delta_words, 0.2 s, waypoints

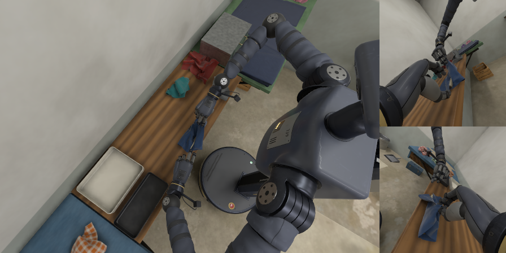R 114 786 346, -19 94 -29, -51 -35 -79, 0, tips 17 45 122, 25 56 126, 6 53 125, -10 43 56, -22 42 51. L 56 813 164, 22 72 66, -23 69 -68, 43, tips 15 -18 124, 24 -76 125, 6 -76 125, -10 -40 66, -21 -39 60. Base. Camera 876, 6 92 38, 100 -7 0

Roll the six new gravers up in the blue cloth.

R right 10 down 2 near 5 tipaway 0 open 1t500516493i497488495m500491495l500500500 L right 10 down 4 near 5 tipaway 5 ccw 7 tipright 1 open 3t500501500i500499500m500499500r500500500l500500500 B500500500
